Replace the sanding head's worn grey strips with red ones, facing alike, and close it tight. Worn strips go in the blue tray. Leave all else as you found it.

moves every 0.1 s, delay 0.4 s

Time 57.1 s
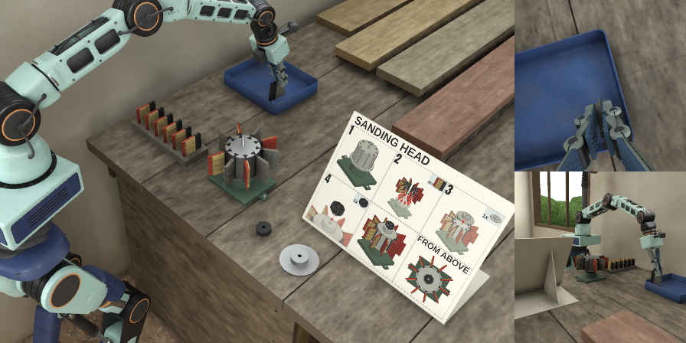C543 R525753627528592527570500429008e438667558

hold
hold
hold
hold
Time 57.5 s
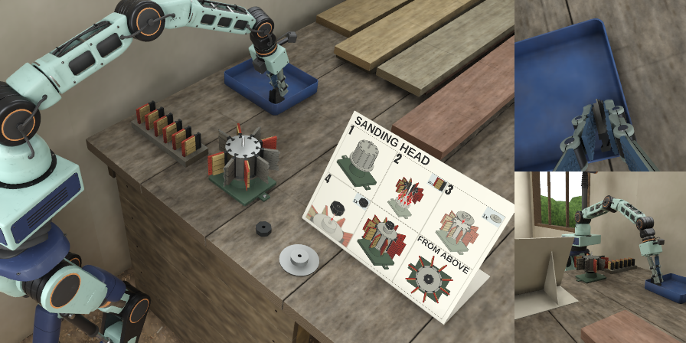C543 R525759627528592528570500429017e438669558

hold
hold
R500496500
R500491500
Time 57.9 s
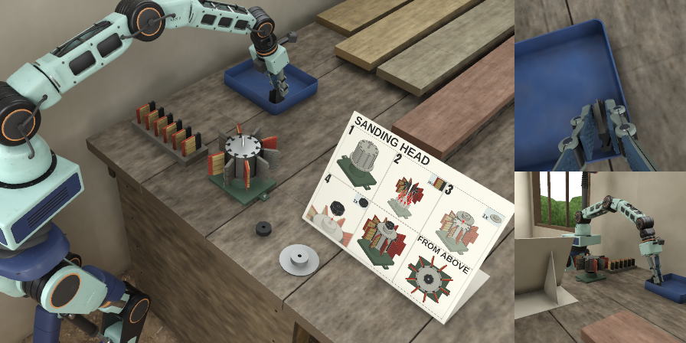C543 R525758627528592528570500429017e438669558

R500483500
R499475498500499500509
R494466488500492500500
R487462475500484500500
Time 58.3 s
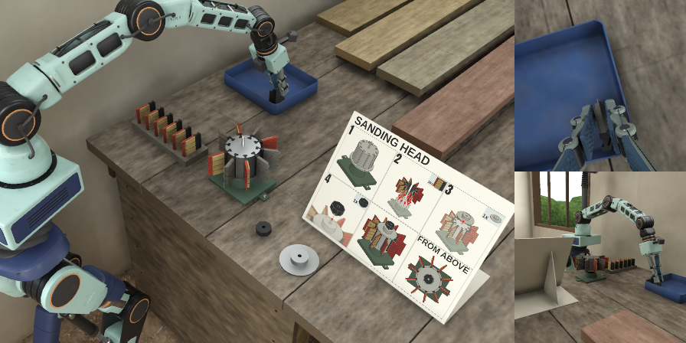C543 R525757627528592528570500429017e438669558

R480469461501476500500
R474479451501470500500e500449455
R471486446500467500500
R470488445500465500500
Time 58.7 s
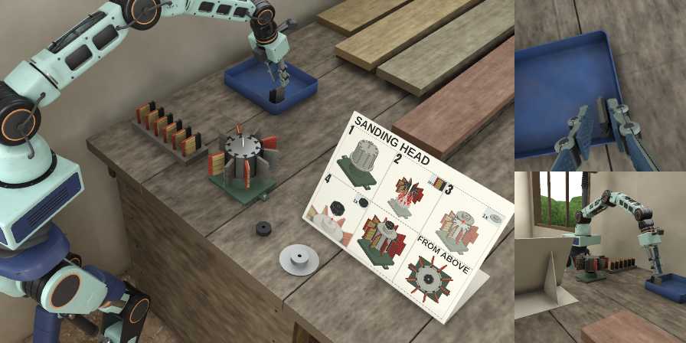C543 R523746624526592530576500434026e437660555

R471489445500465501500
R472490444500466501500
R471490444500466501500
R471490444500466501500
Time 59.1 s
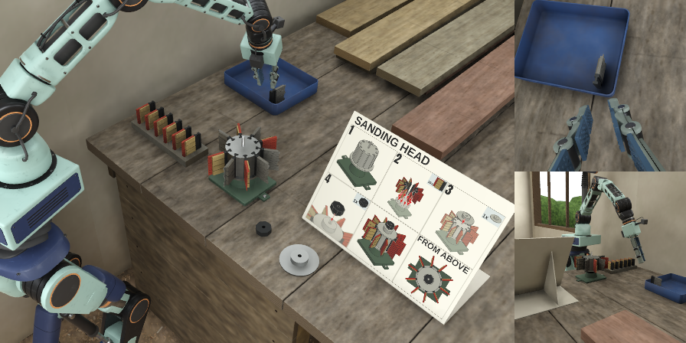C543 R512737602512592538596499473026e436638537

R472490444500466501500
R473492445500466500500
R475497450500469500500
R478504458500475501500
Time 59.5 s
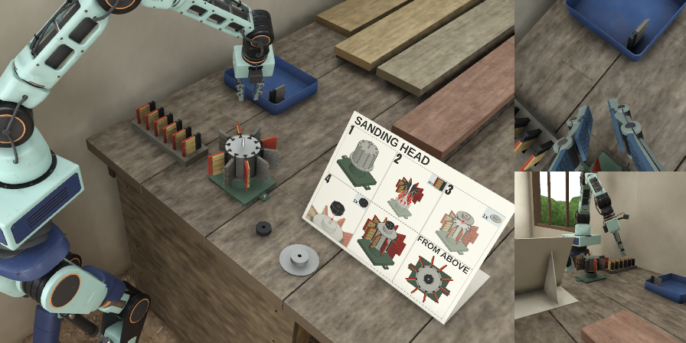C543 R500733578492592538597499523026e437629518

R486511473500484501500
R494515488499493501500
R499511497499497501500
hold
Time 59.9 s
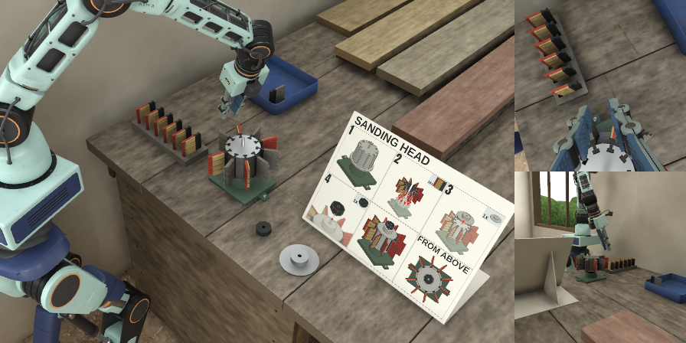C543 R489731556476592530577499564026e435624507

hold
hold
R500507500
R499515500
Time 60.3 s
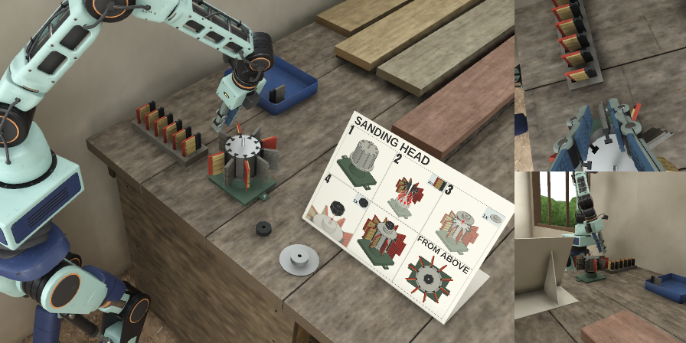C543 R486736550472592527569500572026e437625504

R499520500
R500520500500500500474
R500516500
R500508500
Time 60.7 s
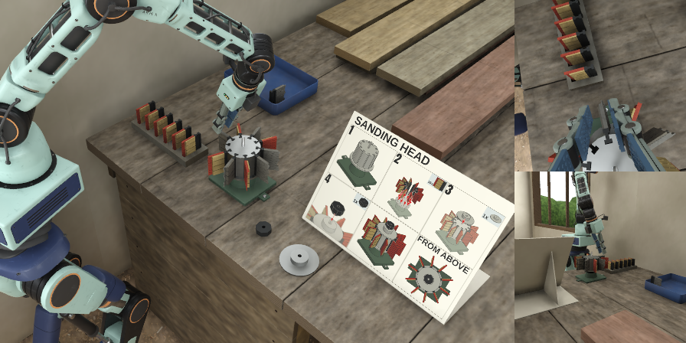C543 R486738550472592527569500572026e437626504

hold
hold
hold
hold
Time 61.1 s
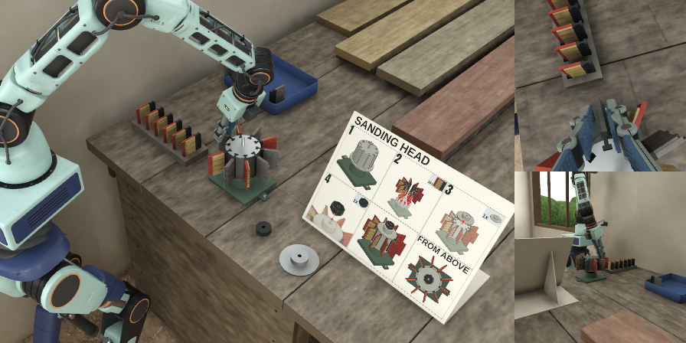C543 R486745550472592527569500572019e441629505

hold
R500493500
R500483500
R500472500
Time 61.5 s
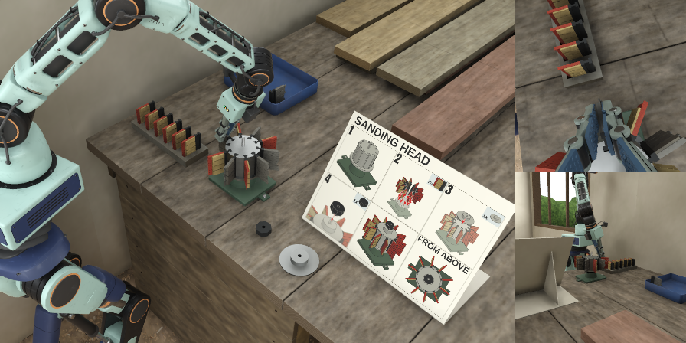C543 R486745550472592527569500572008e441629505

R500466500
R500463500
R501464502500501500500
R505466510500505500500
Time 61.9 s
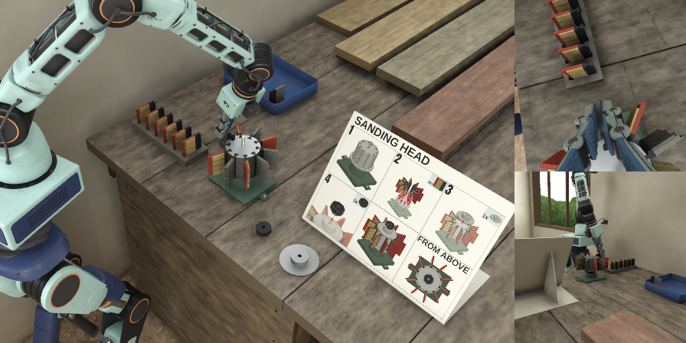C543 R486740550472592527569500572008e439628504

R509472522500511501500
R515487536500520501500
R519501548500526501500
R521509552500528501500
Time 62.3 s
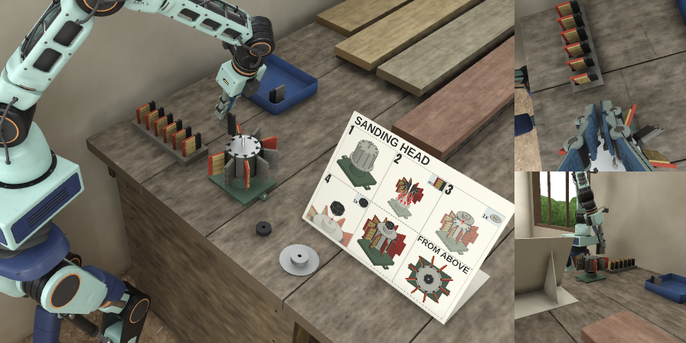C543 R487725551473592527571500571008e433622504

R522511554499530500500
R522512553499530499500
R522512552500530499500
R522513552500530499500e499513536
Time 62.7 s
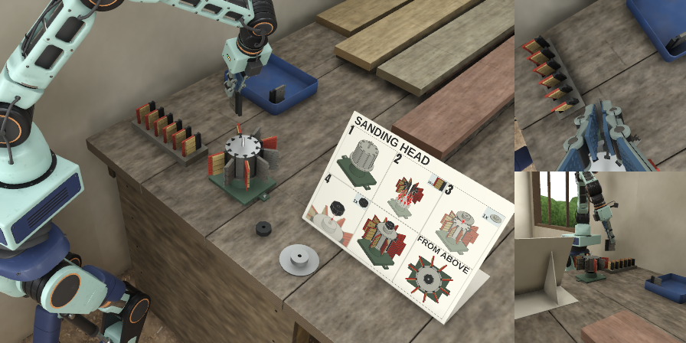C543 R493720568482592534589501546008e432622509

R522513552500530499500e498516540
R522513552499530499500
R523514551499530499500
R522514551500529499500
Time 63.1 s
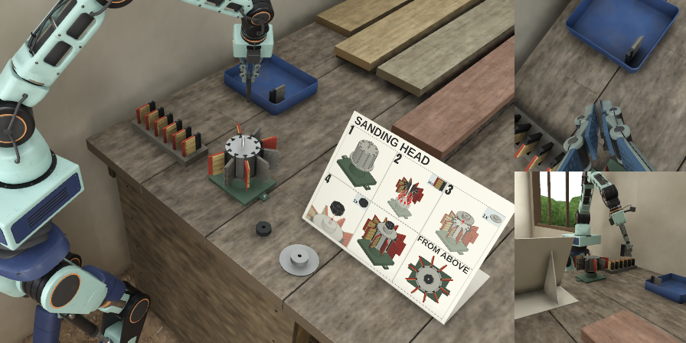C543 R503725591498592538600501503008e434627521

R522514551500529499500
R520516545500526499500
R517519537500522499500
R511519523500514499500
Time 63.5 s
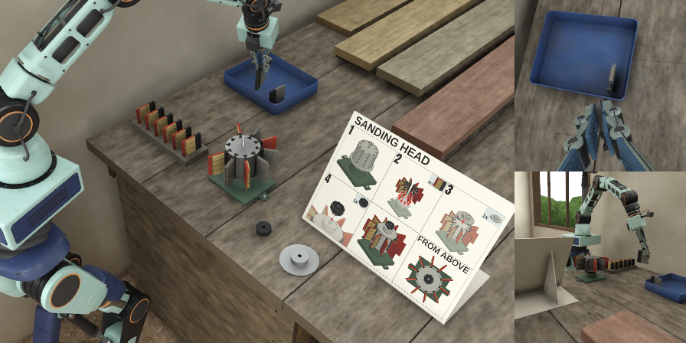C543 R512730614515593535592501460008e434637539

R506516511500506499500
R502509503501502499500
hold
hold
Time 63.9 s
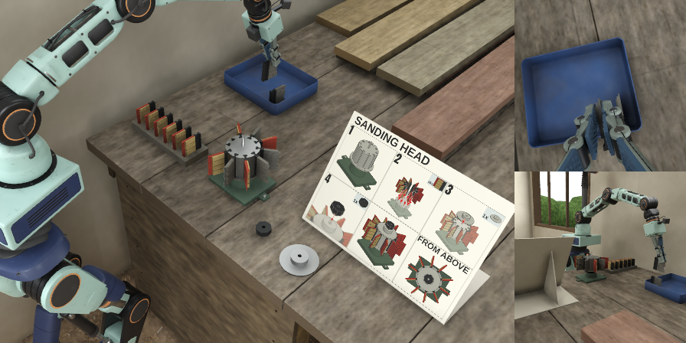C543 R519736632526592528572500431008e434656556

hold
hold
R500508499
R499517498
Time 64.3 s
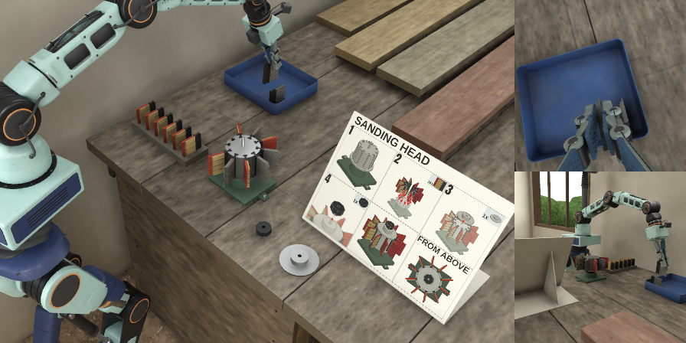C543 R520739633528592528570500429008e434661559

R499527498
R499532499501500499500
R500533499
R500528500
R500518500
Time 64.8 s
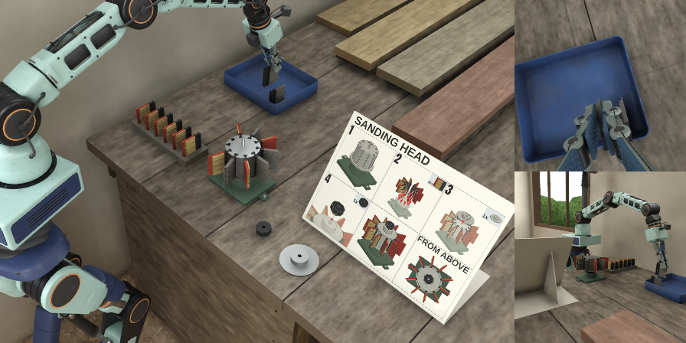C543 R520743633528592527570500429008e434662559

R500509500500500500510
R499503499500500501509
R500502500
hold
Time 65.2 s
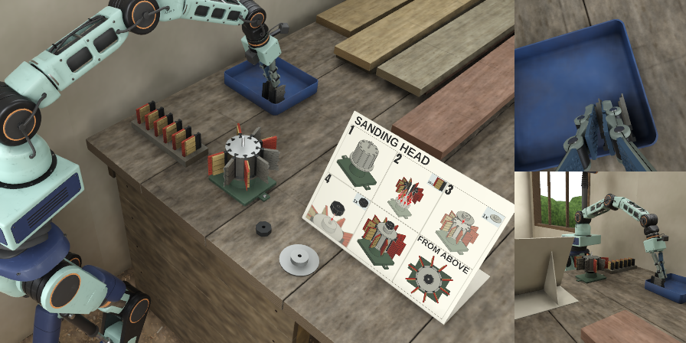C543 R519756633528592528570500429008e435666560

hold
hold
hold
hold
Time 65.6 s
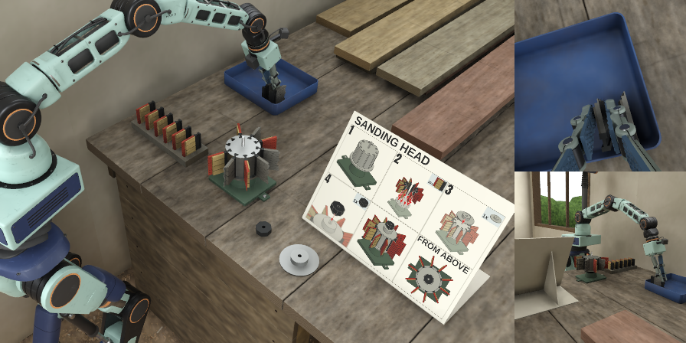C543 R520758633528592528570500429017e436668560

R500496500
R500490500
R500482500
R500475498499500500509
R498467487499499500500
R495464474500497500500
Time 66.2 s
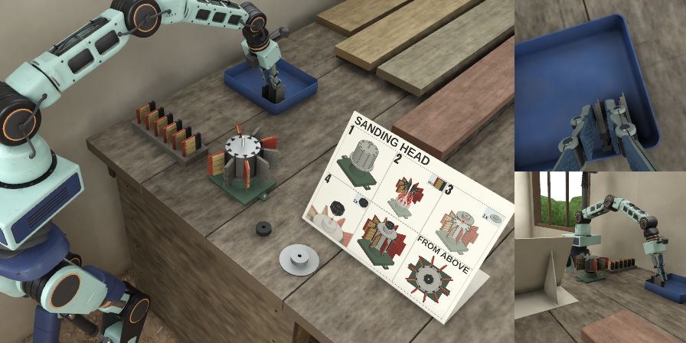C543 R520757633528592528570501429017e436667560

R493469459500494500500
R491479450500493500500
R491486444500493500500
R490489444500493501500e495464465
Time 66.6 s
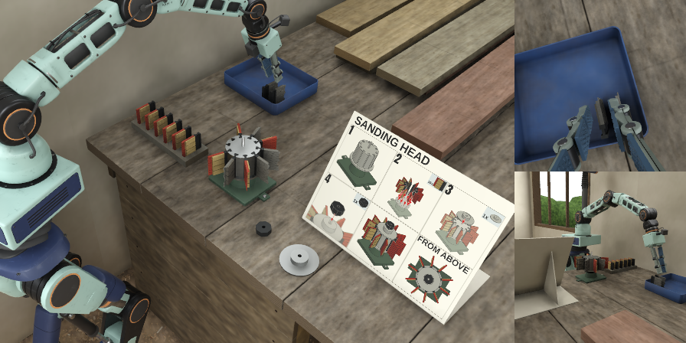C543 R519746629528592528571500430026e434660558

R491490444499493501500
R491491444499493501500
R491490443499493501500
R491490444500493501500
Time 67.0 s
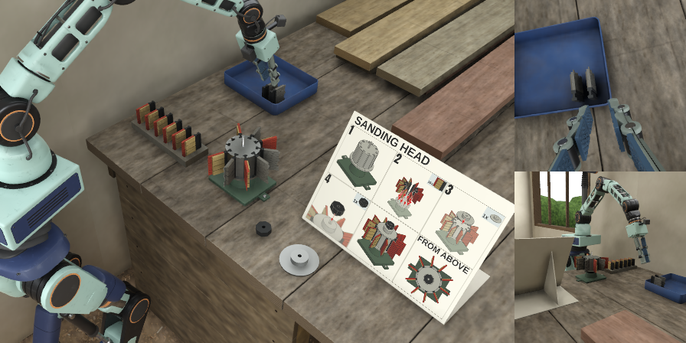C543 R515737607526591531578500437026e431639544

R491491444500492501500
R492492443499492501500
R493497449499493501500
R494504458500495501500
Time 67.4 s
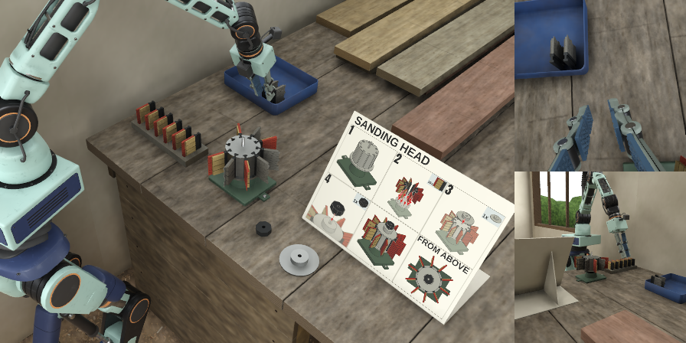C543 R511733582522592533584500445026e429626528

R496511474500497501500
R499514489
R500510499
R500504500
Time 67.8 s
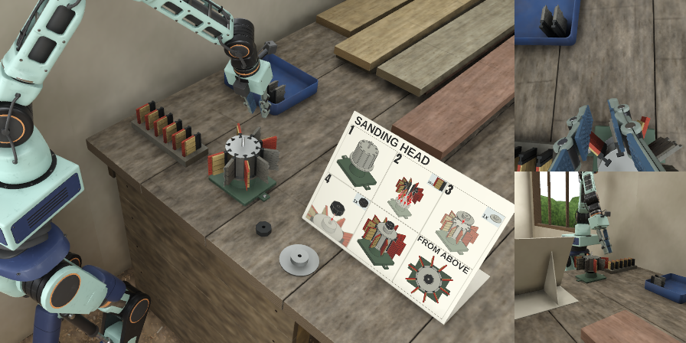C543 R508731559518592535589500455026e427619513

hold
hold
R500507501
R500514501
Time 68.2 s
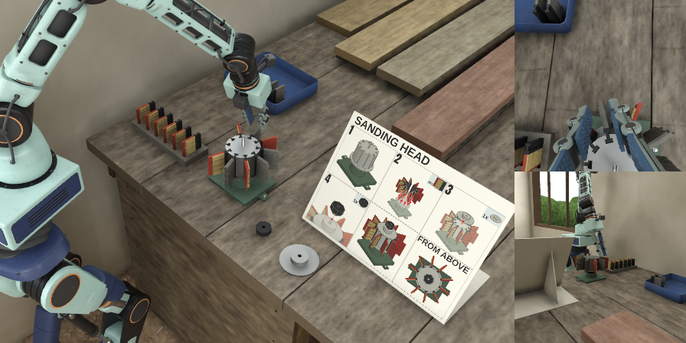C543 R507735554517592535590500456026e428619509

R500519501
R500519500500500499474
R500514500
R500508500
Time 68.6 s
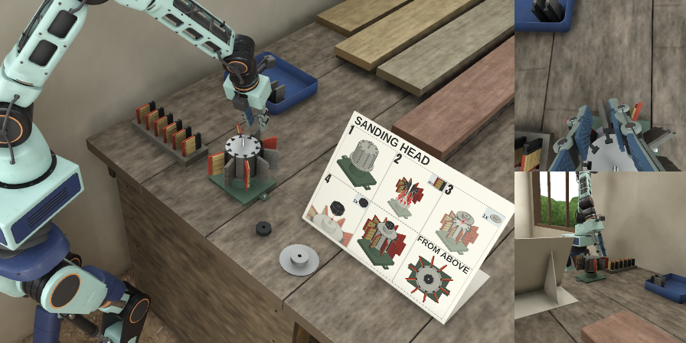C543 R507737554517592535590500456026e429620509

hold
hold
hold
hold
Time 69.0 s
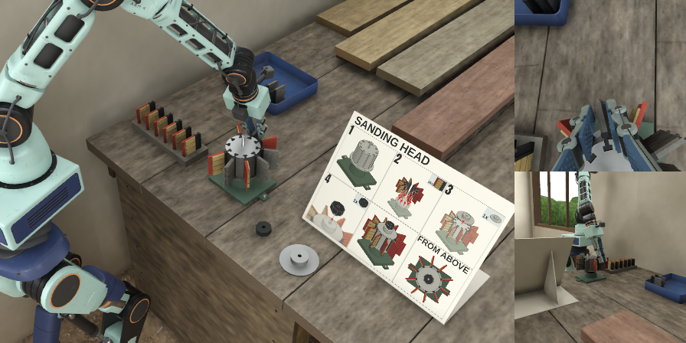C543 R507744554517592535590500457014e433623509

R500493500
R500484500
R500473500
R500466500
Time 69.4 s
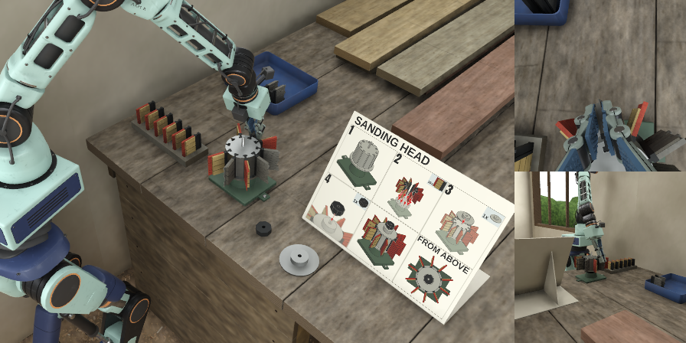C543 R507745554517592535590499457008e433623509

R500462499500499501500
R501462502
R501467514500501501500
R503473529500504500500
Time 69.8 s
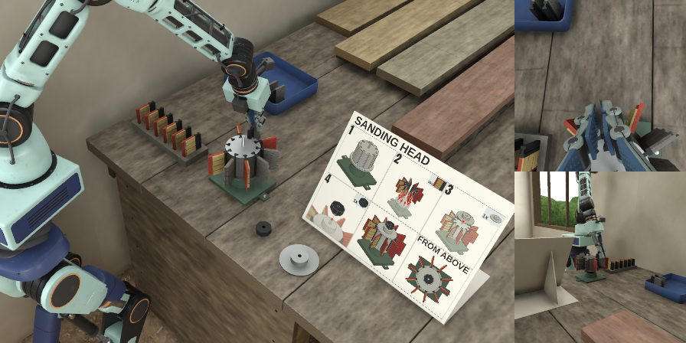C543 R507736554518592535590499456008e429620509

R504488546499506500500
R505502557499506500500
R505511560500507500500
R505513559501507500500
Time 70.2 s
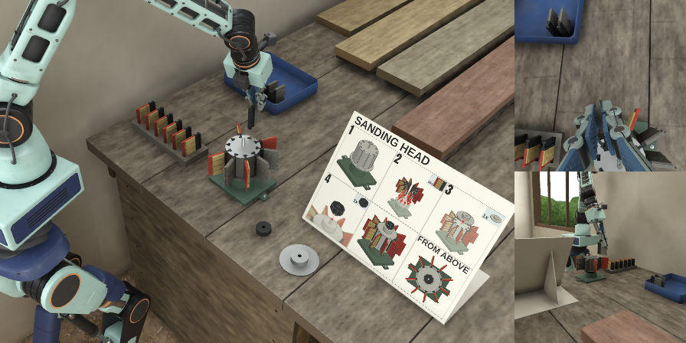C543 R507721558517592535590500455008e423616510

R505514559500507499500
R506514560500507499500
R505514560500507499500
R505514559501507500500
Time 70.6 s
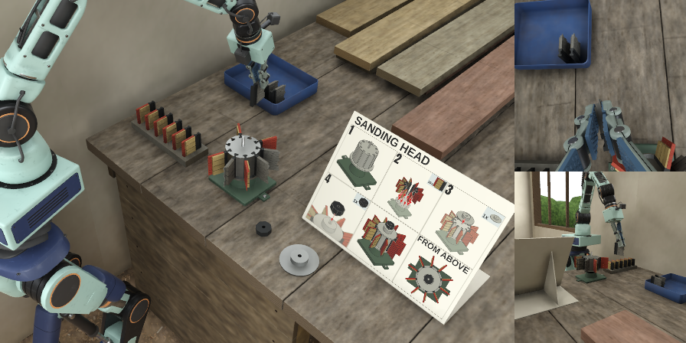C543 R509722582520593532585500447008e424620522

R506514559501508500500
R506515558501508499500
R505517555500506499500
R506519547500505499500
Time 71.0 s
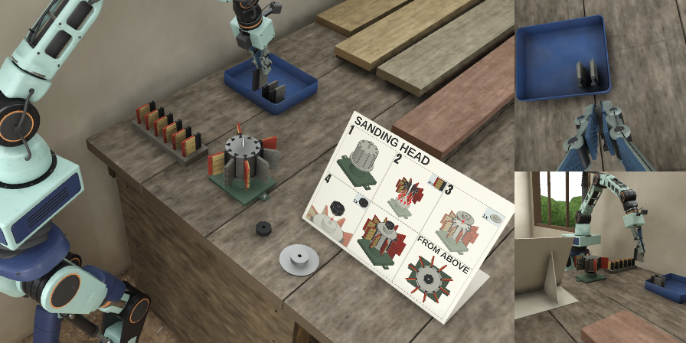C543 R511727608523593530579500439008e428631539

R504519531501504499500
R502517515
R501508505
R501503501
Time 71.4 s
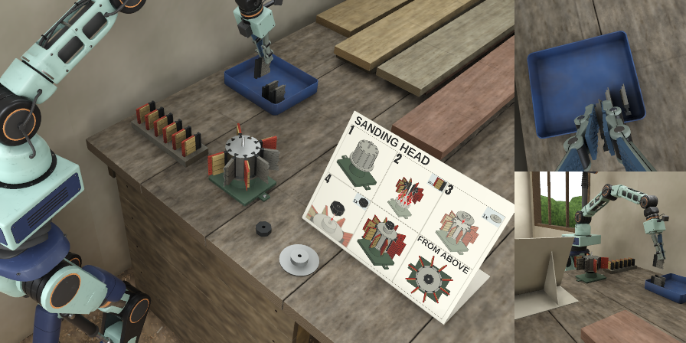C543 R513734633526593527572499431008e430650555

hold
hold
R500507499
R499516498
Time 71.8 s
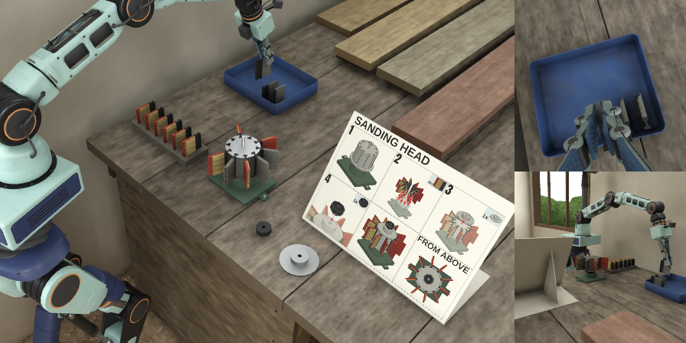C543 R514739639528592527571499429008e432661561

R499527498
R499533499501501500500
R499533499
R500526500500500500500
R500516500
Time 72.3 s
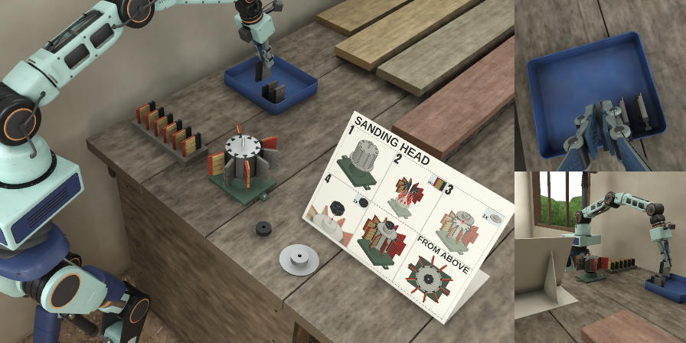C543 R514743639528592527571500429008e432662561

R500508500500500500510
R500502500500500500509
hold
R500500500
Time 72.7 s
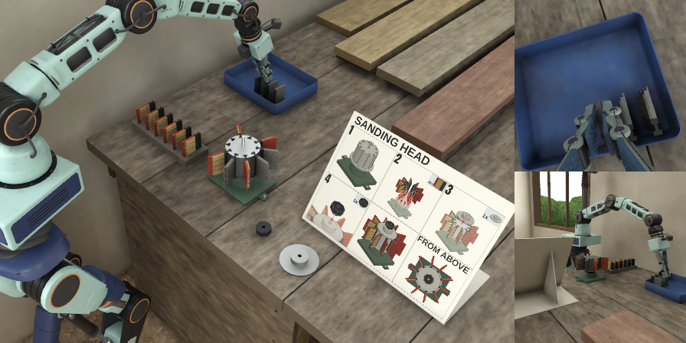C543 R514756639528592527570500429008e433667562

hold
R500499500
hold
hold
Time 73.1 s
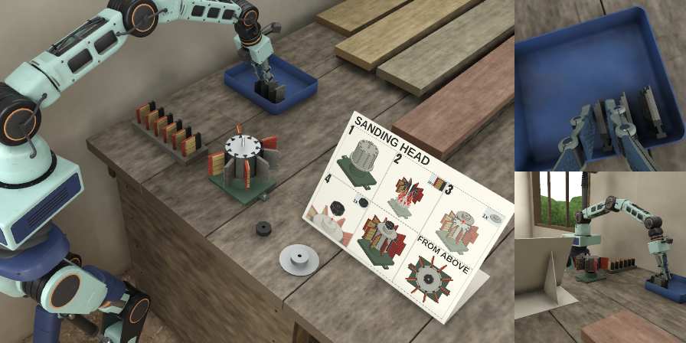C543 R514758639528592527570500429017e434669562

hold
R500496500
R500491500
R500482500
R500475498500500500509
R500468488500503500500
